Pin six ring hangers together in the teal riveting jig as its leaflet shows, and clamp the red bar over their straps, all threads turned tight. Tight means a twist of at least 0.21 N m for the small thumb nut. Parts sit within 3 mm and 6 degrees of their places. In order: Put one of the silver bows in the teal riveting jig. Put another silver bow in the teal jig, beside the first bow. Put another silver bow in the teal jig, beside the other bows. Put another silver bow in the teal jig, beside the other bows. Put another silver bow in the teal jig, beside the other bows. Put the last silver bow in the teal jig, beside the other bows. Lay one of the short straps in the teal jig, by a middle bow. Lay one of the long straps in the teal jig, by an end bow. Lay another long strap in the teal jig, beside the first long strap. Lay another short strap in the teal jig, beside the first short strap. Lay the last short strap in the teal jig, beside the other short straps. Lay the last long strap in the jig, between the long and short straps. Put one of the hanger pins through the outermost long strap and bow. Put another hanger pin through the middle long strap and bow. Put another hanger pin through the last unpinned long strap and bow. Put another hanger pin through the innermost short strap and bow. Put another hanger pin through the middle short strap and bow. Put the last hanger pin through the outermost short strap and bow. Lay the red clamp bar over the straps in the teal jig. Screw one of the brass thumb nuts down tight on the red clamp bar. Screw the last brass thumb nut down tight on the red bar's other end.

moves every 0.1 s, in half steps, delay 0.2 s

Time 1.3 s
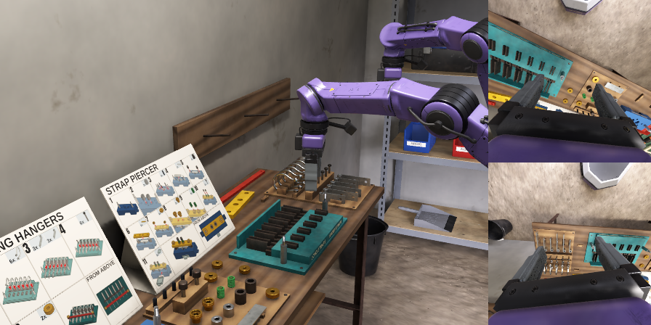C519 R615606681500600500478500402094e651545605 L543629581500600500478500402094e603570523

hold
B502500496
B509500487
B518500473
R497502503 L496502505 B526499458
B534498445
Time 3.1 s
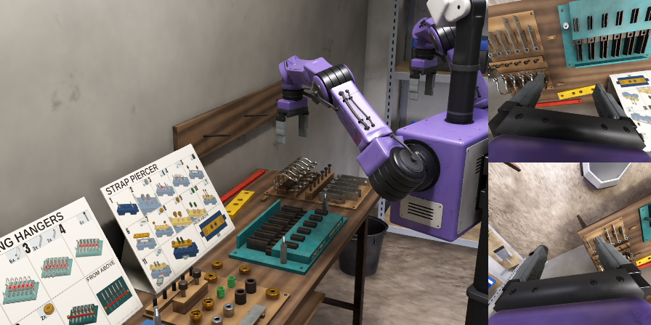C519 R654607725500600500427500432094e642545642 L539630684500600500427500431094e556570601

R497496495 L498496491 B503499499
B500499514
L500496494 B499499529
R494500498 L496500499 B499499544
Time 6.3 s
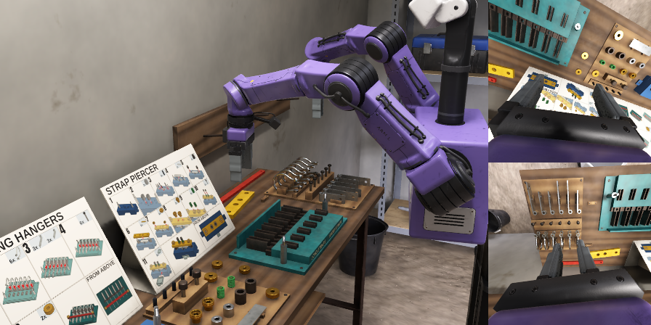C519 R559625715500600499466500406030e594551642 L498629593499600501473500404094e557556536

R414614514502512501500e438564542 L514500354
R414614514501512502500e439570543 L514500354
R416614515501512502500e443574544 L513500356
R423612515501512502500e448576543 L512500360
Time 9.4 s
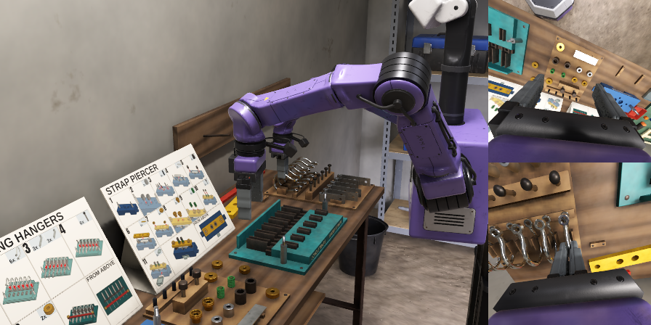C519 R533676719500600500454500411008e573580657 L503629541500600500473500404094e571551498

R499402496e518458480
R496392478e524450469
R491398453e524450453
R481426422e524452440
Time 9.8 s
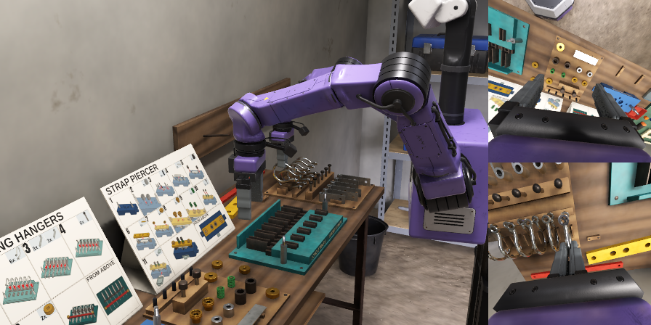C519 R533661718500600500454500411008e576573654 L503629541500600500473500404094e571551498

R473458392e528452440
R468484374e532452447
R466496367e536454456
R467498365e535460465
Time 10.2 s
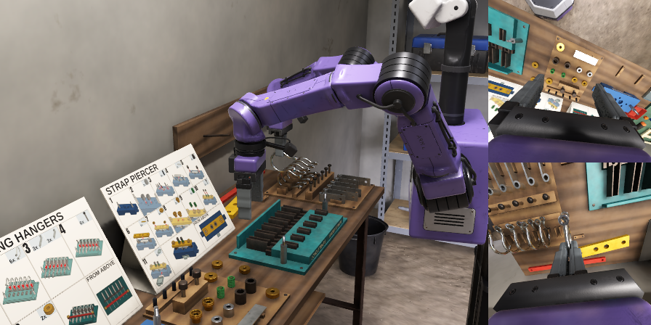C519 R529652703500600500454500411008e580565644 L503629541500600500473500404094e571551498

R467500365e533464472
R467498365e531470480
R466498367e527474487
R466498367e521480492
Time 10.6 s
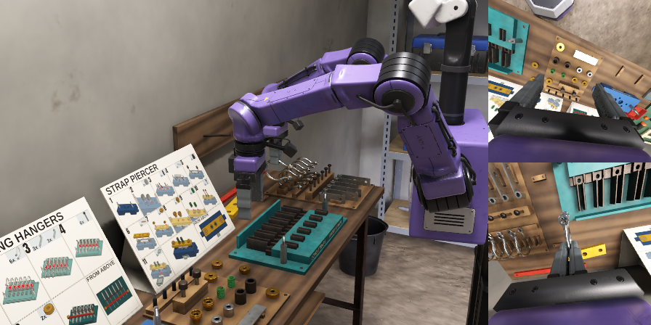C519 R523652680500600500454501411008e586559638 L503629541500600500473500404094e571551498

R466498367e516486496
R466500367e508492500
R466500367e502498501
R469500366e495504503
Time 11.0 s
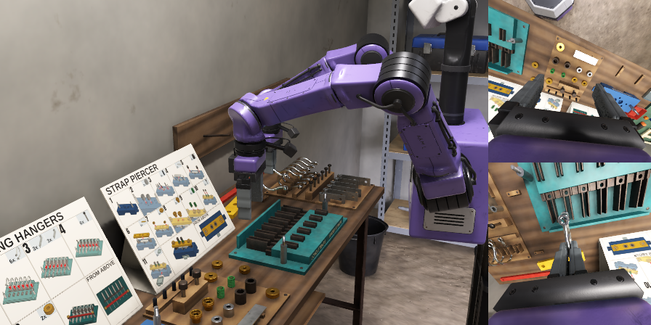C519 R518651658500600500454501411008e588556637 L503629541500600500473500404094e571551498

R467498365e489512503
R468498368e482518503
R466500369e475526501
R469506372e468534501
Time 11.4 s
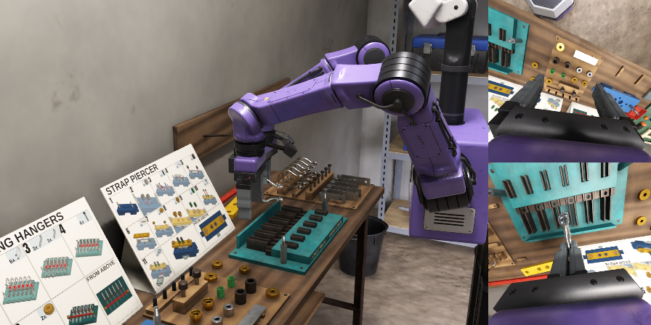C519 R512651635500600500454501411008e587558637 L503629541500600500473500404094e571551498

R471514379499500502500e463542499
R477532408e464544502
R484548441e467542505
R493550473e474532511
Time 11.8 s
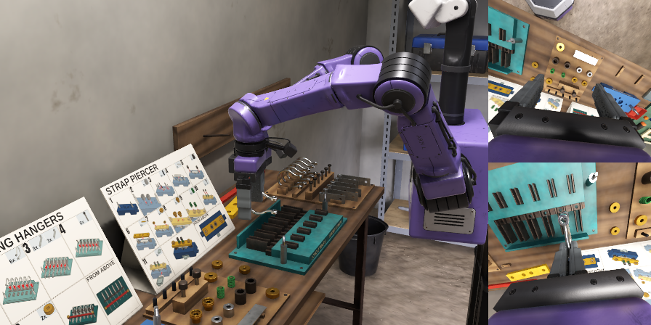C519 R507654615500600501454501411008e581564636 L503629541500600500473500404094e571551498

R499538489e481522513
R501522498
hold
hold
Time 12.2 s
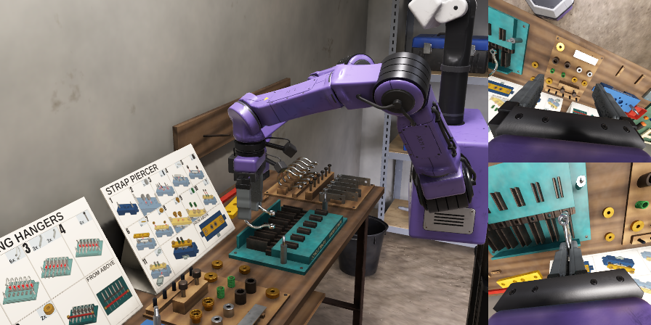C519 R506661612500600500454500411008e577569638 L503629541500600500473500404094e571551498

hold
hold
hold
R499514502
R499528502
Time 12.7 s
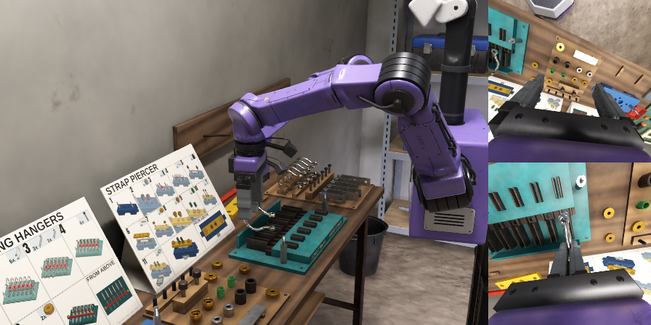C519 R506661612500600500454500411008e577569638 L503629541500600500473500404094e571551498

R499536502
R500534500
R500528500
R500526500
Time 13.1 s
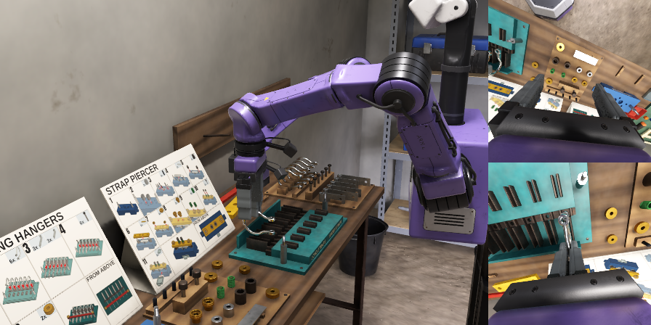C519 R506666612500600500454500411008e576571638 L503629541500600500473500404094e571551498

R500522500
R502524501
R500522500
R500522500
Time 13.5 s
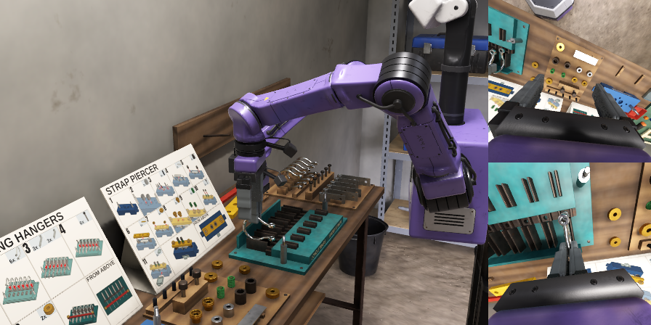C519 R506670612500600500454500411008e574573637 L503629541500600500473500404094e571551498

R500520500
R502518501
R502512501
R500506500
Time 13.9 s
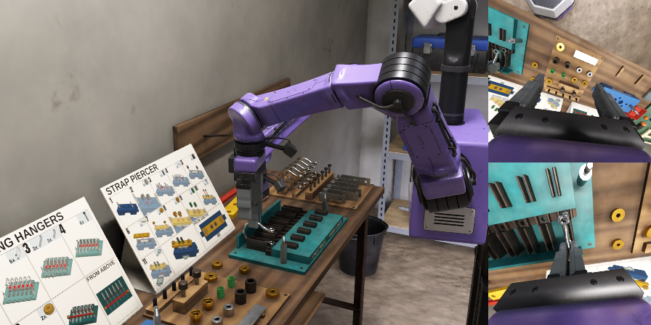C519 R506674612500600500454500411008e573575637 L503629541500600500473500404094e571551498

hold
hold
hold
R502500501500500500522
hold
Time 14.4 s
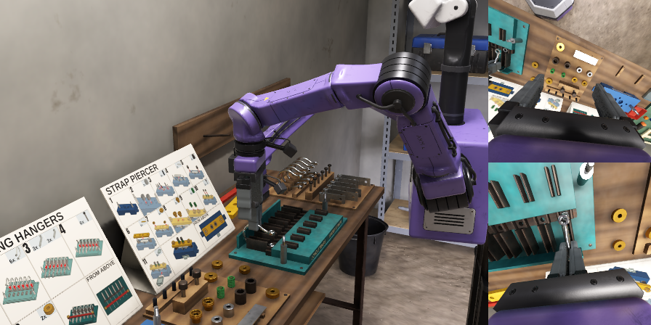C519 R506675612500600500454500411008e573576637 L503629541500600500473500404094e571551498

hold
hold
R499488502
R501466502
R506448523
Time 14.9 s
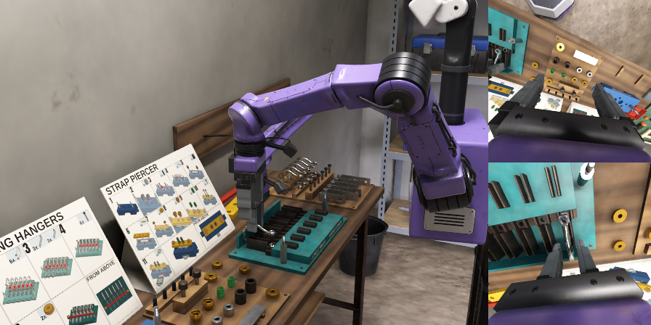C519 R506675612500600500454500411030e573575637 L503629541500600500473500404094e571551498

R515444555
R525456591
R533474616
R536490627
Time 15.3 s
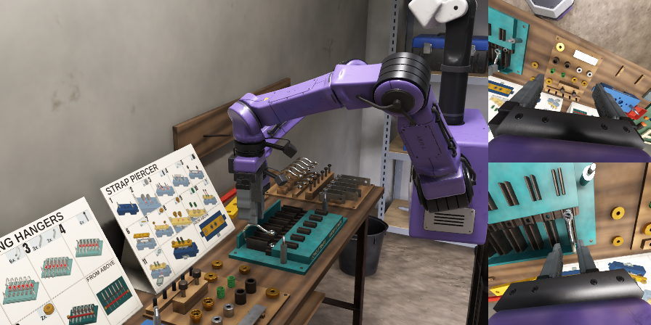C519 R508667617500600500454500411030e577569642 L503629541500600500473500404094e571551498

R536498632e532476582
R536500632
R536500632
R536500632
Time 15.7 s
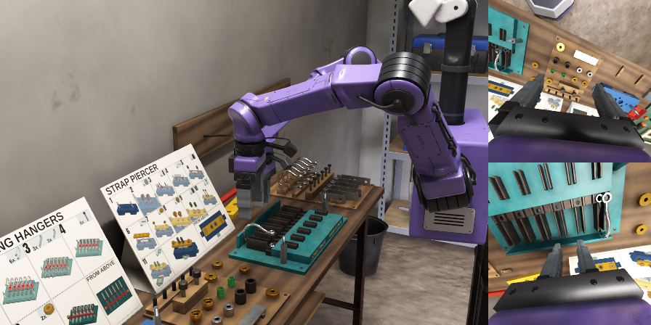C519 R513665638499600500454500411030e583564655 L503629541500600500473500404094e571551498

R536500632
R536500632
R536500632
R536500632e539506572
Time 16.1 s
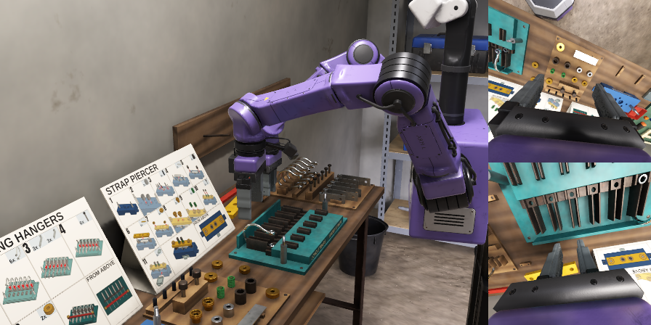C519 R519665660499600500454500411030e589562667 L503629541500600500473500404094e571551498

R536500632
R536500632
R536500632
R536500632
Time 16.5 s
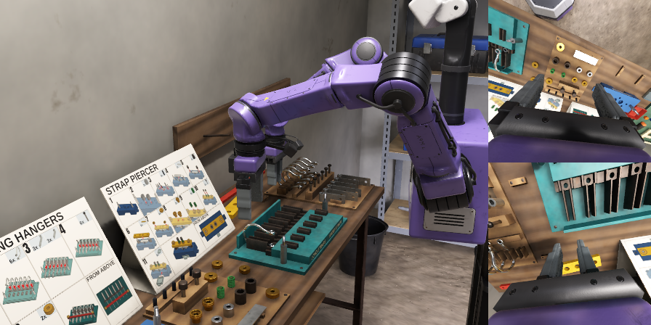C519 R525665682500600500454500411030e595563679 L503629541500600500473500404094e571550498

R536500632
R535500629e536530554
R536500627
R532502618
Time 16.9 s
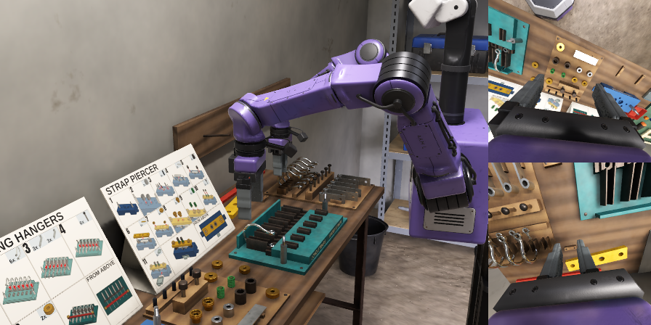C519 R531665704500600500454500411030e601567688 L503629541500600500473500404094e571550498

R528502602
R522504575
R513508548
R506510523
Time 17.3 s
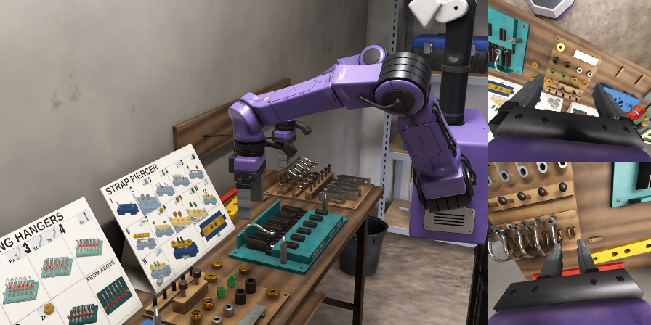C519 R536666723500600500454499411030e605572695 L503629541500600500473500404094e571551498

R502510509
hold
hold
hold
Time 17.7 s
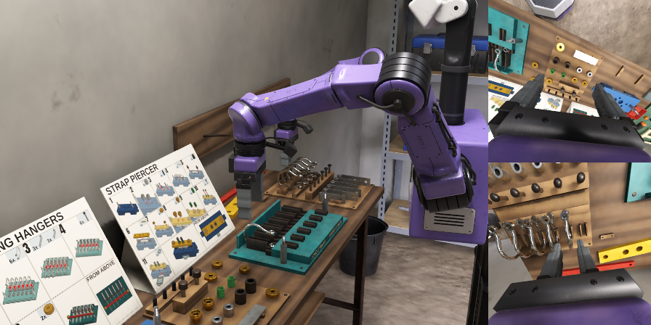C519 R538667728500600500454500411030e605574696 L503629541500600500473500404094e571551498

R500514500
R502528499
R502542499
R502544499
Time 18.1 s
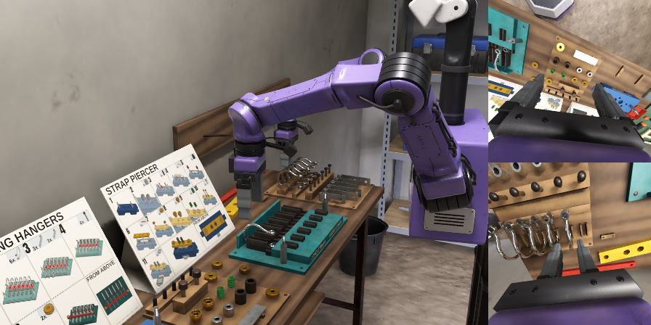C519 R538669728500600500454500411030e605575696 L503629541500600500473500404094e571551498

R500536500
R500524500
R500512500
hold
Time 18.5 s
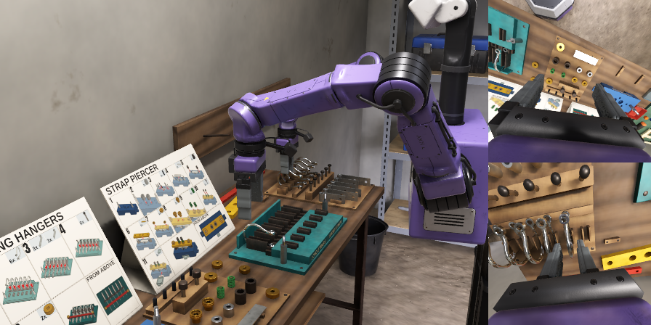C519 R538675728500600500454500411030e603577697 L503629541500600500473500404094e571551498

hold
R500502500500500500476
hold
R500500500
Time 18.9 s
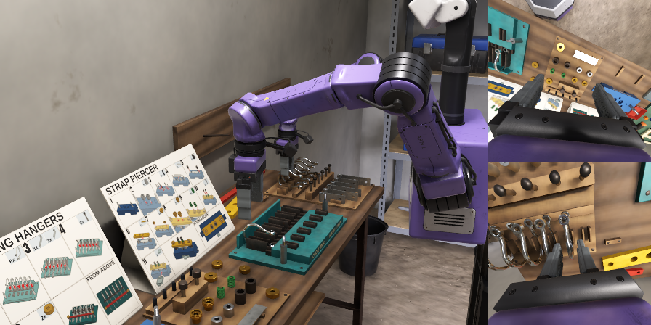C519 R538676728500600500454500411018e603578697 L503629541500600500473500404094e571551498

hold
R500496500
R500474500500500500497
R500448500
R501416498e527466493
R498396493e530458490
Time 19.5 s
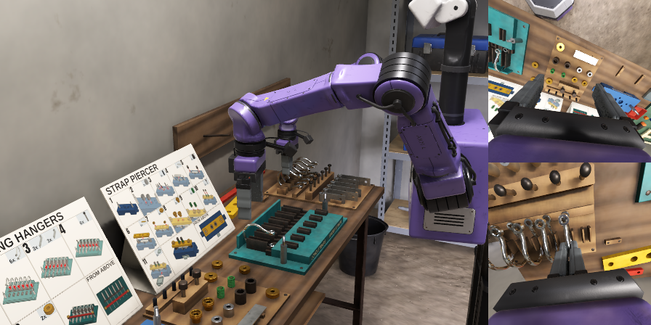C519 R538674728500600500454500411008e604576696 L503629541500600500473500404094e571551498

R493390469e527452481
R485400439
R477432401
R469464378
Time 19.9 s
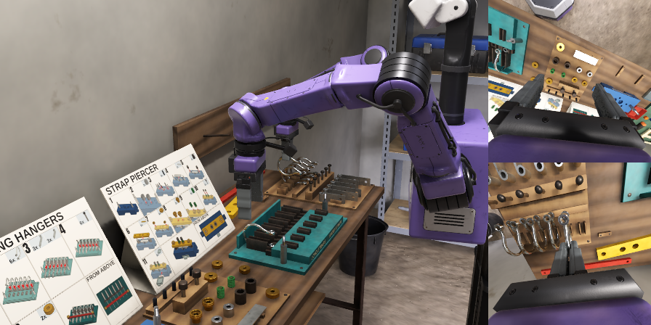C519 R537658726499600500454500411008e608568693 L503629541500600500473500404094e571551498

R467488363
R467496359
R467498359e472472446
R467500359e470478447
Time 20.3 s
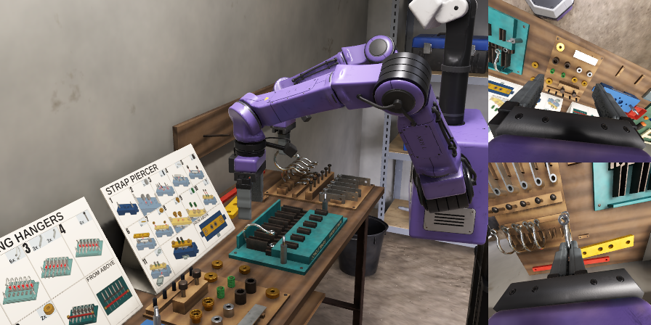C519 R532652706500600501454500411008e605561684 L503629541500600500473500404094e571551498

R467500359
R465500358
R465500358
R465500356
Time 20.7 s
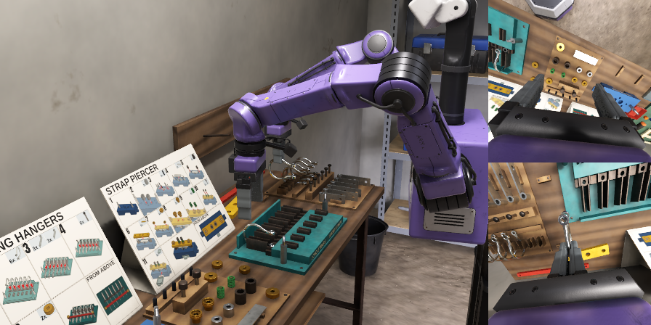C519 R526652682500600501454501411008e600557674 L503629541500600500473500404094e571551498

R467500357
R467498359e463502433
R467498359
R466500361
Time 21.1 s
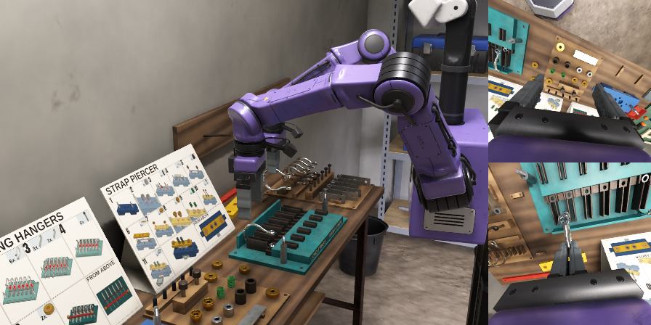C519 R521652658500600501454501411008e593556662 L503629541500600500473500404094e571551498

R466502361
R468510368
R475530395
R483548430
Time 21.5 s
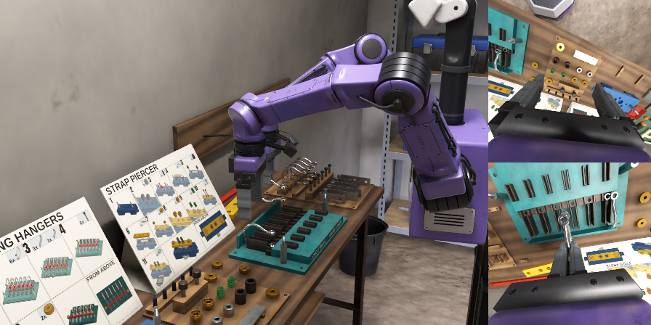C519 R515652635500600501454501411008e587558649 L503629541500600500473500404094e571551498

R491552466
R495542488
R498524499
hold
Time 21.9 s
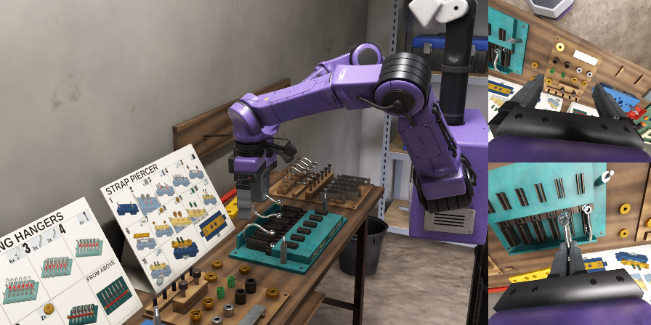C519 R512659623500600500454501411008e582563643 L503629541500600500473500404094e571551498

hold
R502500501
hold
hold
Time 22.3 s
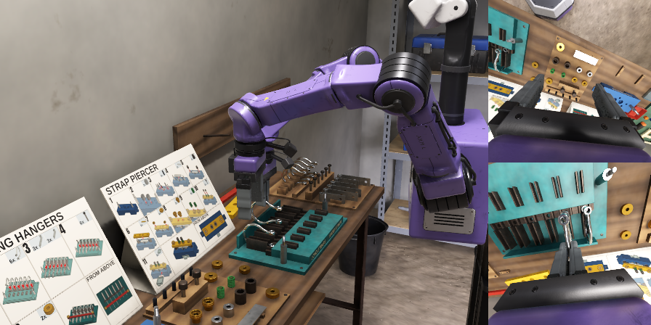C519 R512661623500600500454500411008e581564643 L503629541500600500473500404094e571551498

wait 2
R500512500
R499526502
R499536502
R499534502
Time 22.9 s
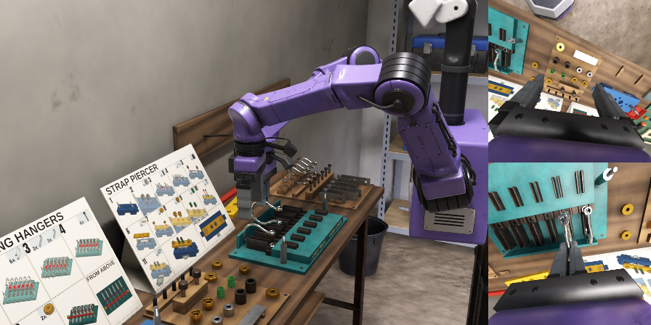C519 R512663623500600500454500411008e581564643 L503629541500600500473500404094e571551498

R500528500
R500524500
R502524501
R502524501
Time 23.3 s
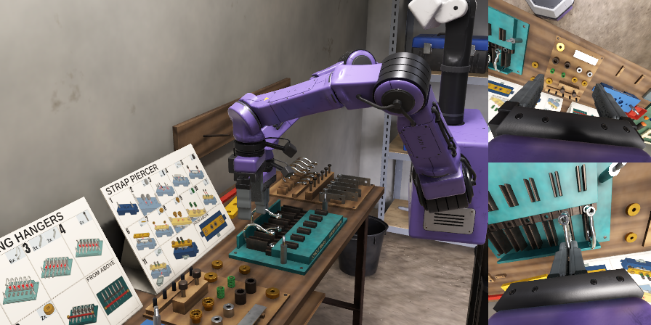C519 R512668623500600500454500411008e579567643 L503629541500600500473500404094e571551498

R500524500e492512506
R500522500
R500520500
R500518500
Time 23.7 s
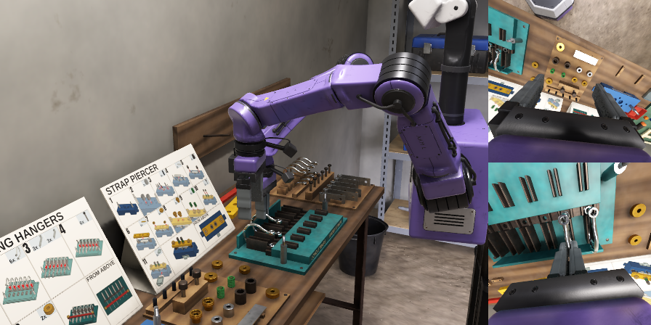C519 R512673623500600500454500411008e577569643 L503629541500600500473500404094e571551498

hold
R502506501
hold
hold
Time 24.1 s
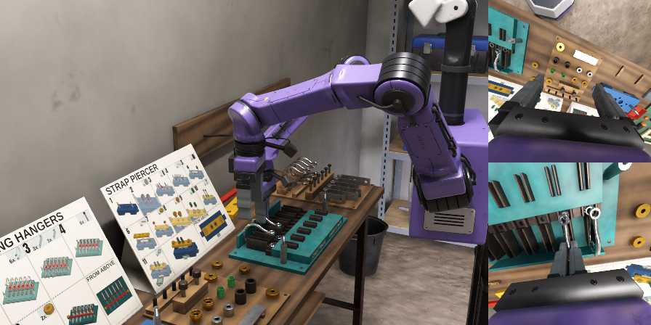C519 R512675623500600500454500411008e576570643 L503629541500600500473500404094e571551498

hold
R500500500500500500522
hold
hold
hold
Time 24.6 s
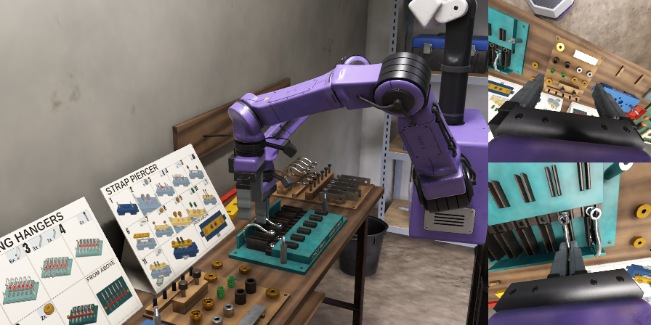C519 R512675623500600500454500411025e576570643 L503629541500600500473500404094e571551498

R500496500
R501474502
R503452511
R512442545
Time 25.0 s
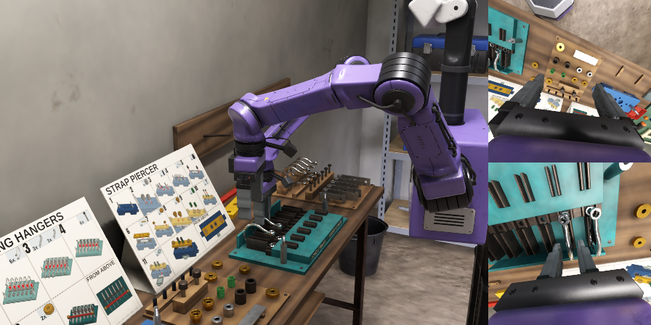C519 R512674623500600500454500411030e577570643 L503629541500600500473500404094e571551498

R522450581
R533468616
R536486634
R538496640
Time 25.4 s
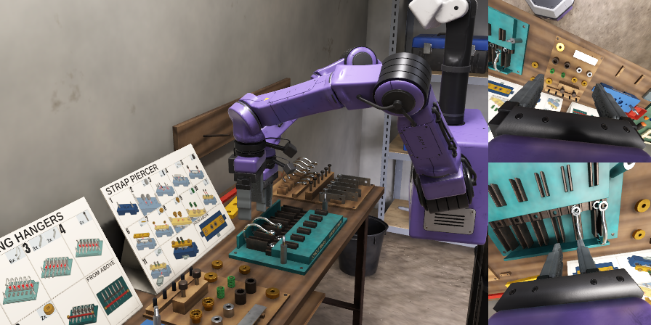C519 R515666634500600500454500411030e582563650 L503629541500600500473500404094e571551498

R538500640e538490584
R538500640
R540500639
R540500641
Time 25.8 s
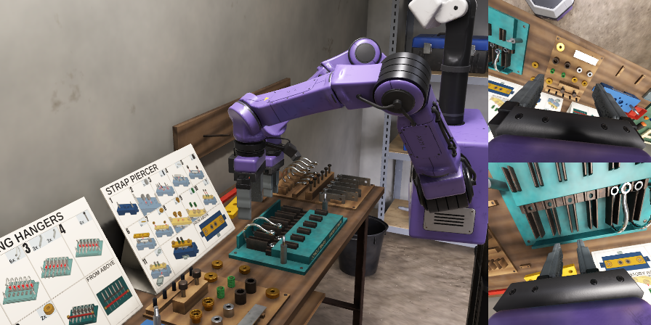C519 R521665657500600500454500411030e589561664 L503629541500600500473500404094e571551498

R540500641
R538500640
R538500640e542518571
R538500640
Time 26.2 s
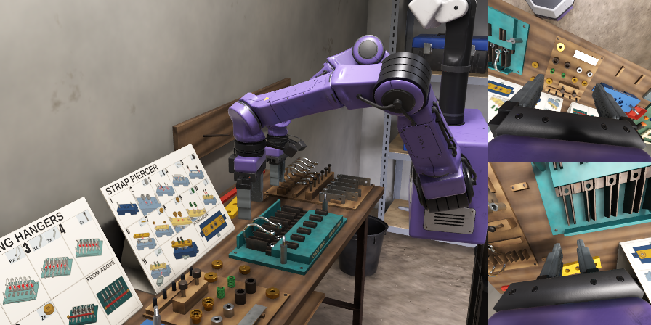C519 R527665681500600500454500411030e596561676 L503629541500600500473500404094e571551498

R538500640
R538500640
R538500638
R537500638
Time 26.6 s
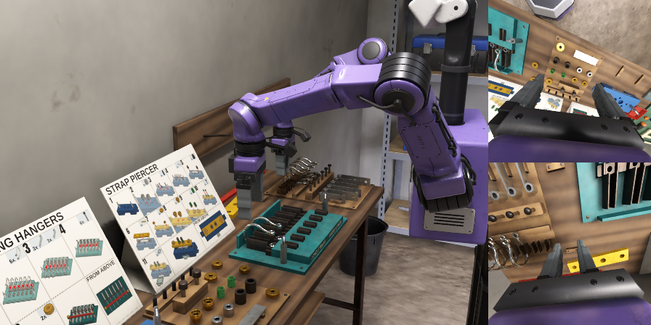C519 R534665705500600500454500411030e602565687 L503629541500600500473500404094e571551498

R538500634e527540550
R533502620e522540544
R529502600
R520506568
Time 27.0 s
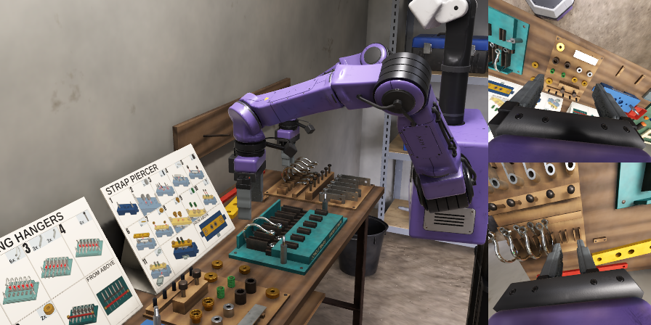C519 R540665727500600500454500411030e607572695 L503629541500600500473500404094e571551497

R511512541
hold
R500508506
hold
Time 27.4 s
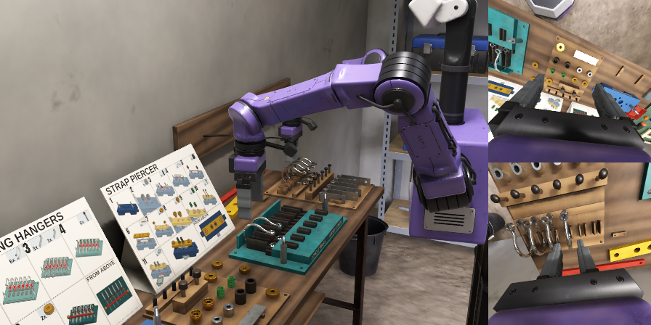C519 R542667736500600500454500411030e608576698 L503629541500600500473500404094e571551498

hold
hold
R501514498
R501528498
R501542498
